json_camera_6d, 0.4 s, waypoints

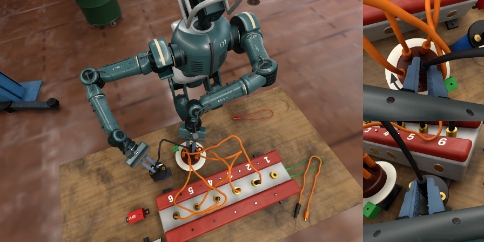R -120 210 756, 73 66 19, -58 74 -33, 13. L 40 134 767, -5 88 48, -98 -14 14, 13. Base. Camera 1711, -7 -43 -90
{"right": {"position": [-0.120, 0.210, 0.756], "rotation": [0.359, -0.124, -0.925, -0.584, 0.743, -0.327], "gripper": 0.013}, "left": {"position": [0.040, 0.134, 0.767], "rotation": [-0.186, 0.464, -0.866, -0.981, -0.136, 0.137], "gripper": 0.013}, "base": [0.000, 0.000, 0.000]}

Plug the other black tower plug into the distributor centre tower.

{"right": {"position": [-0.120, 0.214, 0.764], "rotation": [0.375, -0.110, -0.921, -0.575, 0.751, -0.323], "gripper": 0.000}, "left": {"position": [0.040, 0.137, 0.768], "rotation": [-0.186, 0.467, -0.865, -0.981, -0.132, 0.140], "gripper": 0.000}, "base": [0.000, 0.000, 0.000]}
